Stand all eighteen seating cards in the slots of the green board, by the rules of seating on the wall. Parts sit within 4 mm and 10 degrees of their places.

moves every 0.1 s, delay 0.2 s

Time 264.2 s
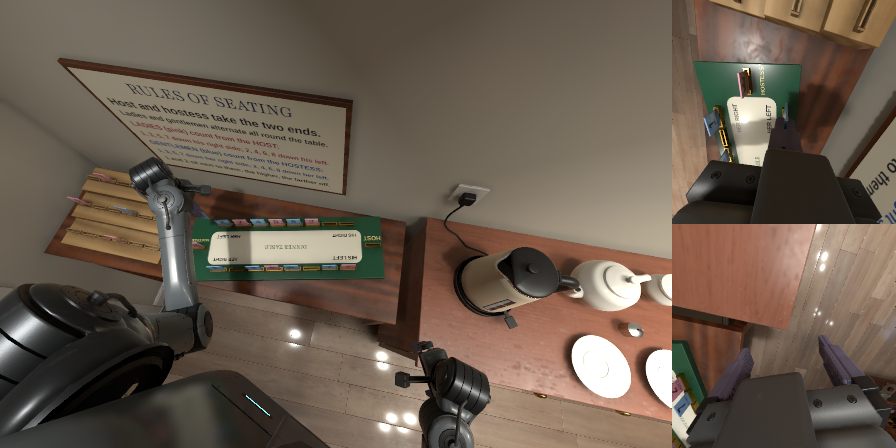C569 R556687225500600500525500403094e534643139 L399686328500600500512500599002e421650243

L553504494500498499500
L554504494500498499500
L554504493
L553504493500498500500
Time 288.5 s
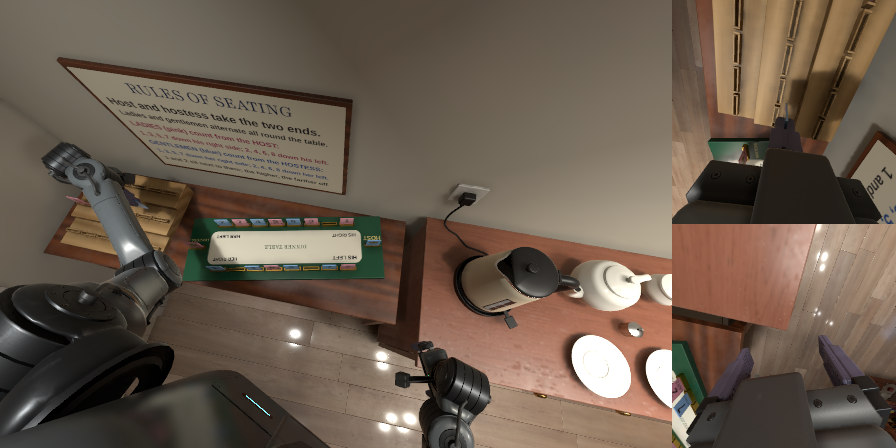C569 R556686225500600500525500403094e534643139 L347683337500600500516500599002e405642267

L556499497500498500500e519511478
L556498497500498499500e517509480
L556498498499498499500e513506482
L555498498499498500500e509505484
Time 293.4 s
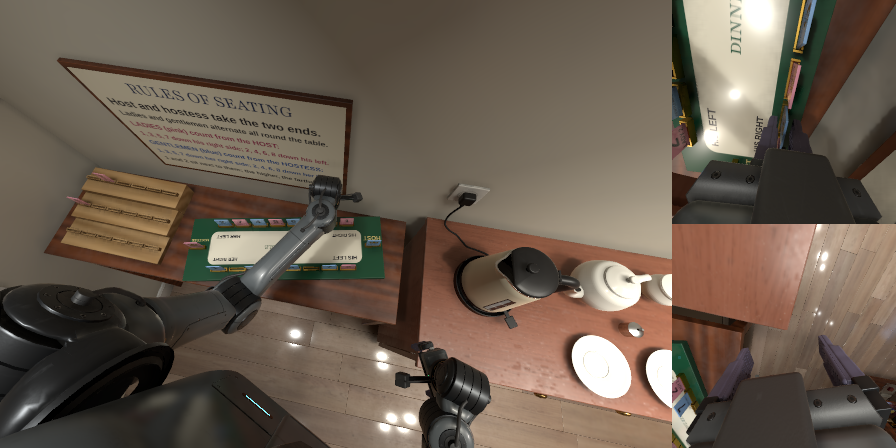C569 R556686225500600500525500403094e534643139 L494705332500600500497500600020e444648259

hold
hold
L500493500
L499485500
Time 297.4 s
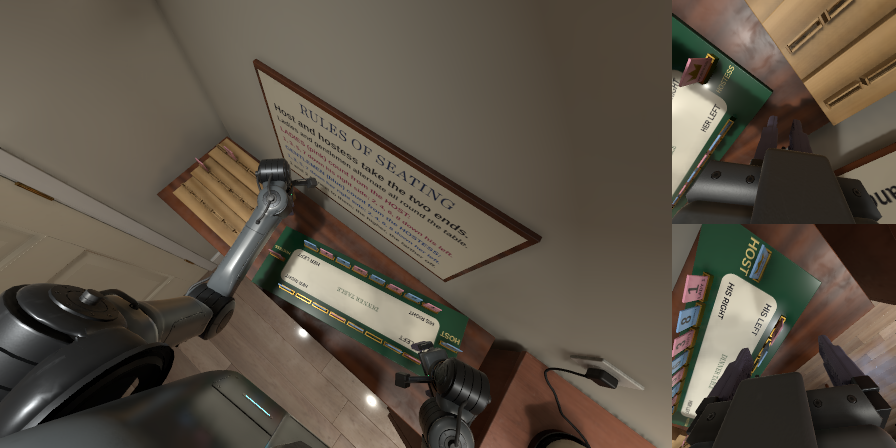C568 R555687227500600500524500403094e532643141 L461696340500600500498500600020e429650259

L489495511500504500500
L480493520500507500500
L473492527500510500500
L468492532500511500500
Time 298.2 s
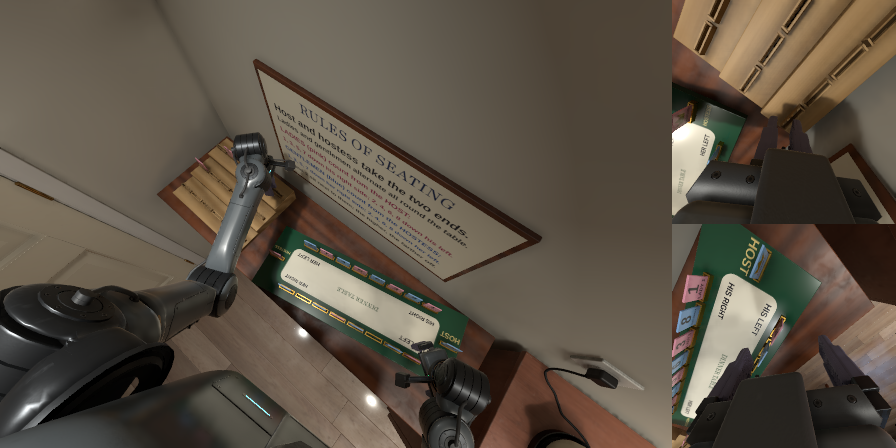C568 R555687227500600500524500403094e532643141 L441691360501600499523501597020e430647272

L464493535501512501500
L465493535500513501500
L465493535500513500500
L465493535501512500500
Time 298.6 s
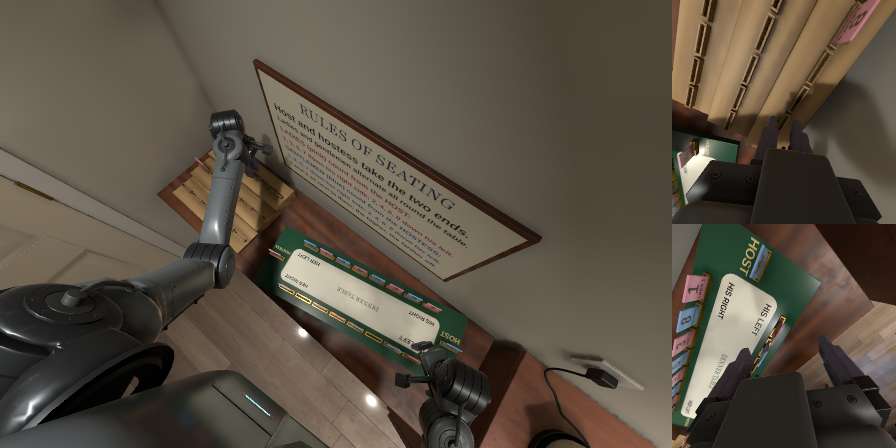C568 R555687227500600500524500403094e532643141 L425688375500600499541501591020e429640286

L465494534501512500500
L467494532501512500500
L470494529501511500500
L478496521500508501500
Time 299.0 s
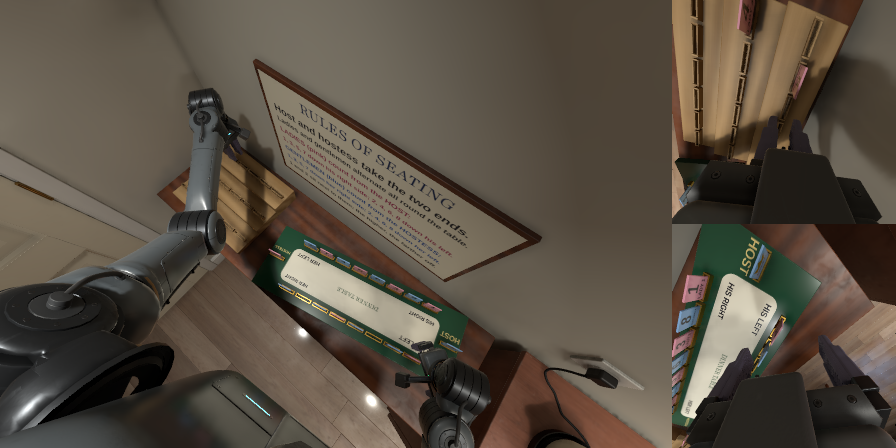C568 R555687227500600500524500403094e532643141 L410685390501600500558500582020e424629301

L487498513500504501500
L494499506501502500500
hold
L500500500500500500500
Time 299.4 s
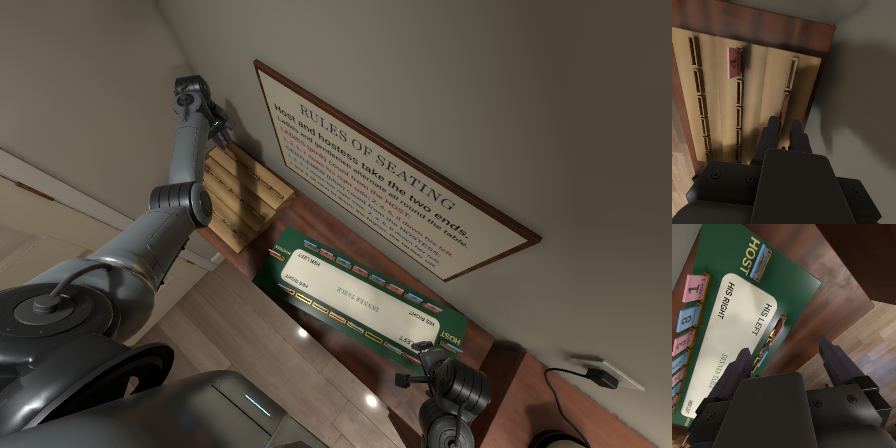C568 R555687227500600500524500403094e532643141 L403684397500600500564500577020e420621308

hold
hold
hold
hold
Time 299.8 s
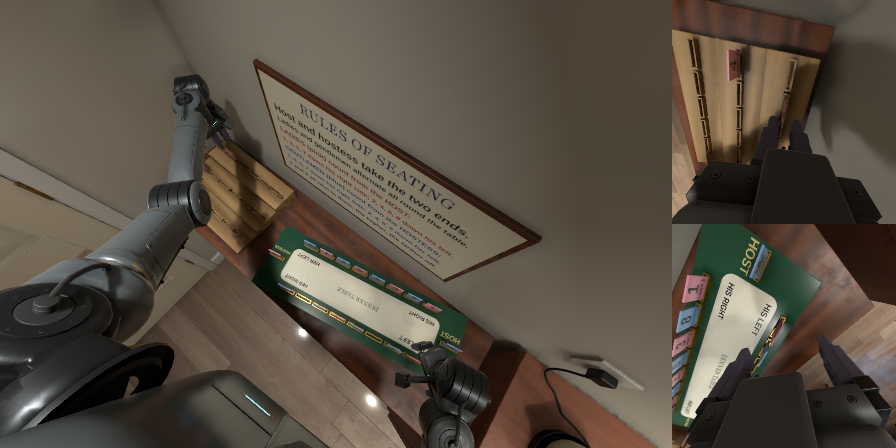C568 R555687227500600500524500403094e532643141 L403684397500600500564500577020e420621308

L501501499
hold
hold
hold
L500509500
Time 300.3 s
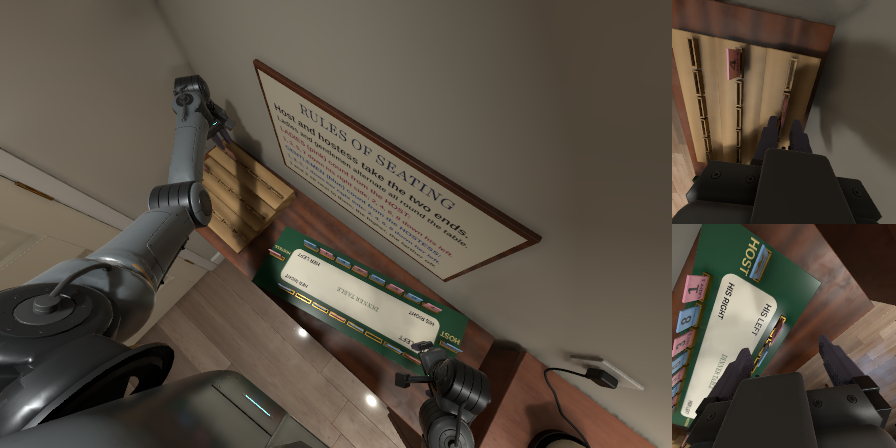C568 R555687227500600500524500403094e532643141 L404684397500600500564500577020e420622308

L500519501
L500523501
L500522500
L500517500
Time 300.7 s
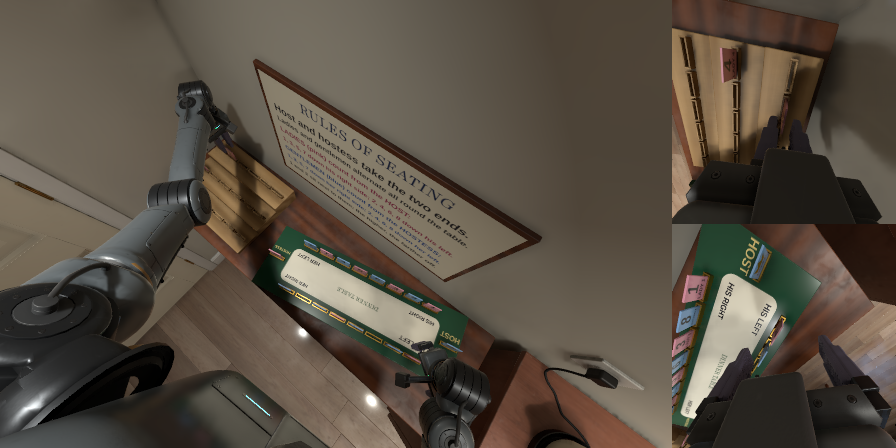C568 R555687227500600500524500403094e532643141 L404691397500600500564500577020e420620309

L500510500
L500504500
hold
hold
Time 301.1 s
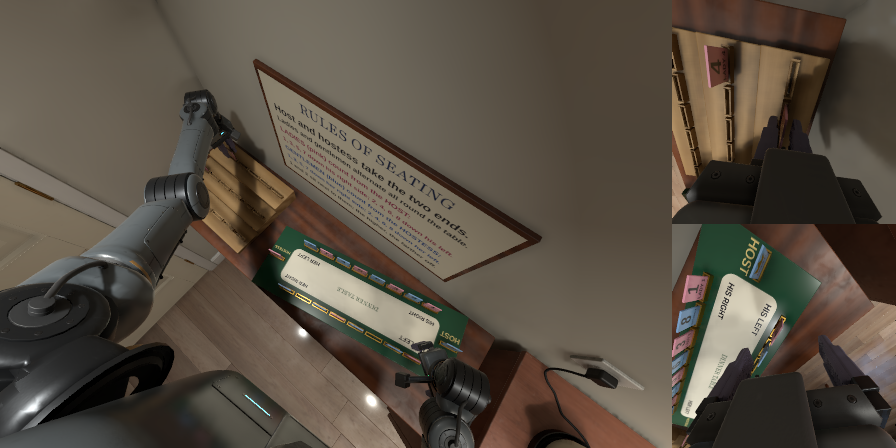C568 R555687227500600500524500403094e532643141 L404696397500600500564500577020e420618311

L500500500500500500480
hold
hold
hold
hold
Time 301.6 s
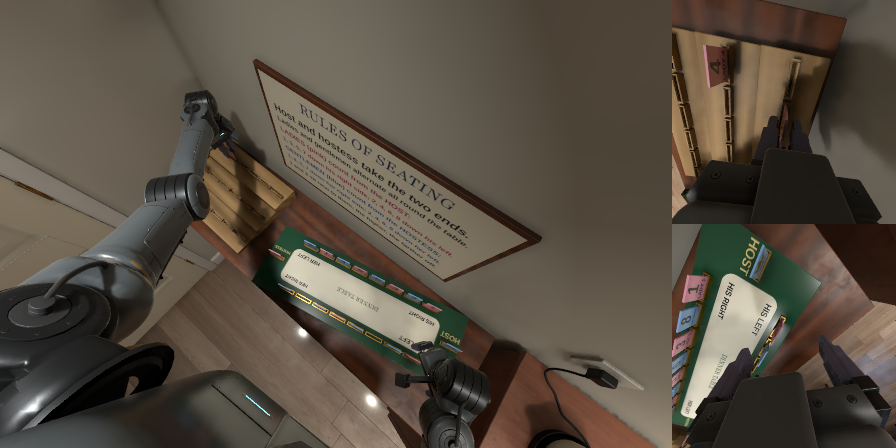C568 R555687227500600500524500403094e532643141 L404696397500600500564500577010e420618310

hold
hold
hold
L500491500
L501481498
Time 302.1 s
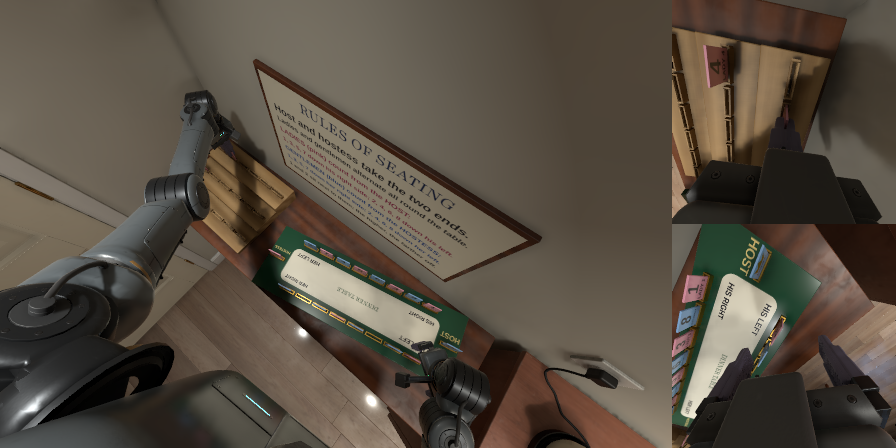C568 R555687227500600500524500403094e532643141 L404696397500600500564500577002e420618311

L506475489500499500500
L513475477
L521481464499498500500
L525487455499498500500
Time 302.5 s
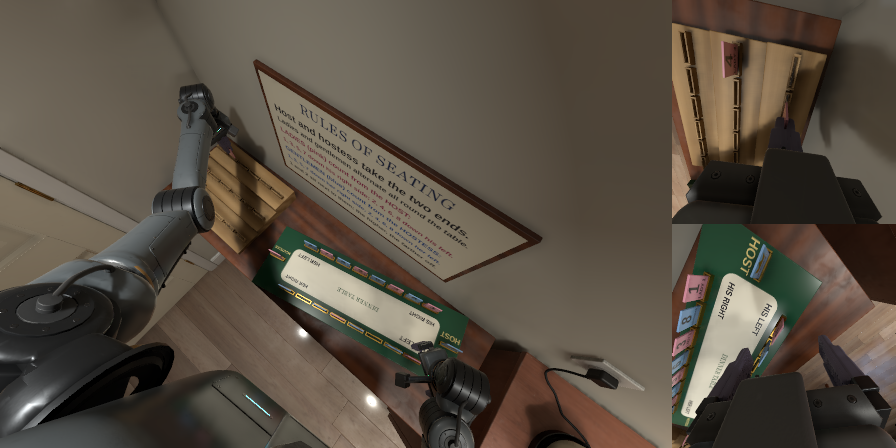C568 R555687227500600500524500403094e532644141 L406686392500600501564500577002e422628302

L527493451499498500500
L528497450499497500500
L528500451
L528502451500498500500e508520454
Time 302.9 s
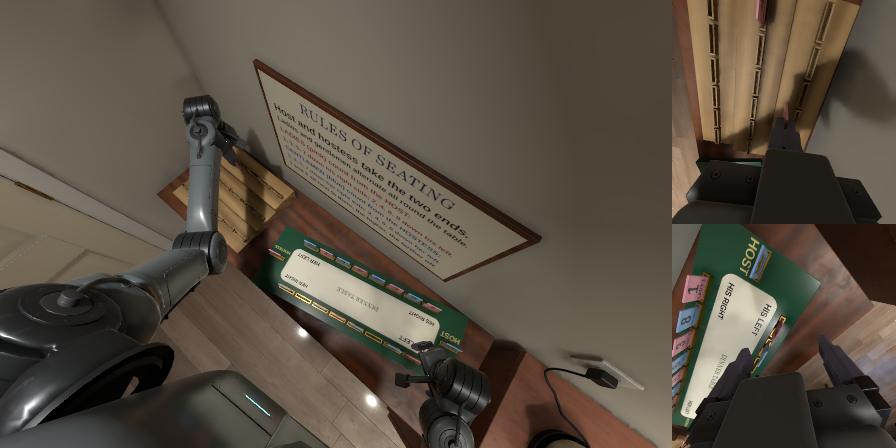C568 R555687227500600500524500403094e532643141 L418682372500600500561500580002e426642283

L528502451500497499500
L528503451499497499500
L528503452499498500500
L528502451499498500500
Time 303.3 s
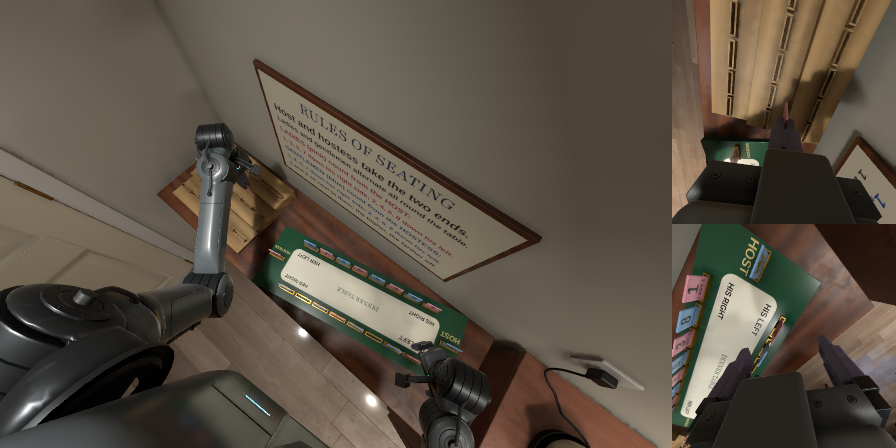C568 R555687227500600500524500403094e532644141 L430682350500600501558499582002e428650262

L528502451499497500500
L528502451
L527502452500498500500
L527502452500497499500
